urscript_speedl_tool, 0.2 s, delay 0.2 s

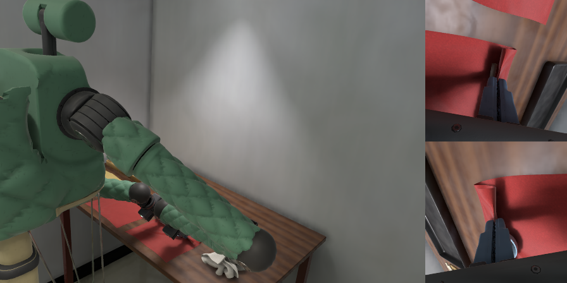R -33 922 1303, 38 81 44, -54 59 -61, 2. L -150 921 1412, 39 81 43, 54 -58 60, 2. Base. Camera 957, 3 35 94, 100 -9 0

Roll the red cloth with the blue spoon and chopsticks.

speedl(in_tool([-0.001, 0.017, 0.000, 0.05, 0.02, -0.02]), a=5) # right
rq_move(248) # right
speedl(in_tool([0.000, -0.018, 0.000, -0.05, -0.01, 0.00]), a=5) # left
rq_move(248) # left
set_base([0.000, 0.000, 0.00])
